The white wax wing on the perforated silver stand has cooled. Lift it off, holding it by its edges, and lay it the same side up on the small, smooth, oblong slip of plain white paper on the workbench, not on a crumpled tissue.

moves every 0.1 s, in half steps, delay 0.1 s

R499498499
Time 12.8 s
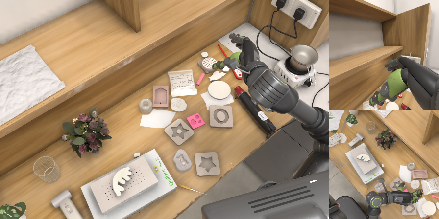C558 R539656396441561552553480583084t516498613i525600610m507602614r489602610l471598591e611685335

Ri499500500m500499500
Ri497500500m499483499r499492502l500498501
Ri495500500m499459487r498467499l501481506
Ri494500499m500452466r499447480l502457498
Ri495500499m500468462r500455457l503450477
Rm501487470r501478456l503467463
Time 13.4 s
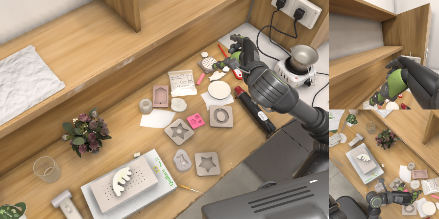C558 R539656396440561552553480583063t516498613i519600609m505556593r487557602l472566595e611685335

Rl501488469
Rm500499494r500501490
Rr500500497l500500495
R490504496500496497500
R476510494498490493500
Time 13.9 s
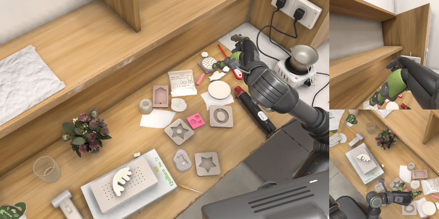C558 R539656396440561552553480583061t516498613i517600609m506550571r488546564l474544558e611685335

R458520489495482487500
R444526487494474483500
R435532482493468480500
R432536479493466480500
R432538474493466480500t500506500i499495502
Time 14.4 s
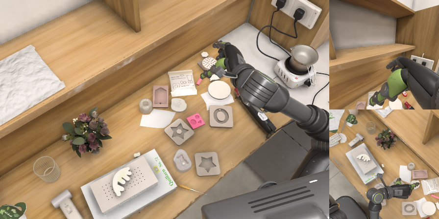C558 R525664392440572535530479593061t516498613i517600609m506550571r488546564l474544558e609682336

R434538472492464482500t500512500i499490503
R433538469492464482500t500512500
R435538468492462482500t500502500i500495501
R437538465494462483500t500504500i500498501m500500499r500500499
R440540462492464485500t500501500i500501500m501500500
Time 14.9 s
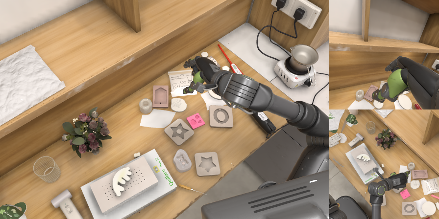C558 R511673385444582514499482598046t516508614i517591611m506550571r488546564l474544558e605679339

R441542458492464488500t500503500i500501500
R441542455492462488500i500498501
R443542453491462489500t500499500i500499500
R444540452491462489500t500504500i500495501m499500499l500500499
R447540449491462492500t500500499i500499500m499500500l500501500
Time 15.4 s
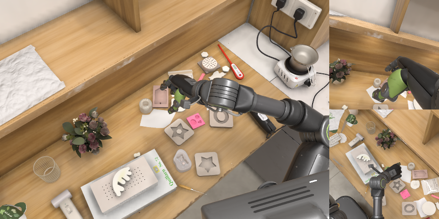C558 R496684373453588492466491594044t516510614i517590612m507550571r488546563l474544558e600676341

R448540447493460493500t500501500i500501500l500501500
R449540443491460495500t500507500i500494501m500500499r500500499l500500499
R449540440490462496500t500499500i500501500m500500501r500500501l500499500
R450540439490462499500t500499500r500500501
R450540439489462501500m500500501l500500501
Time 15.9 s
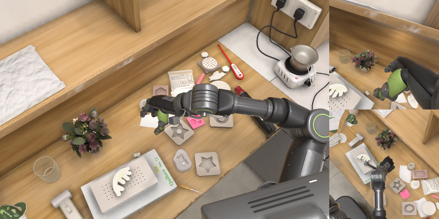C558 R482696357466588469434501575040t516513613i517587612m506550571r488546564l474544558e592674345

R452538437487462502500
R452538434487464505500e464518519
R458532443489468506500e467518516
R467526456492476506500
R479514473493486505500
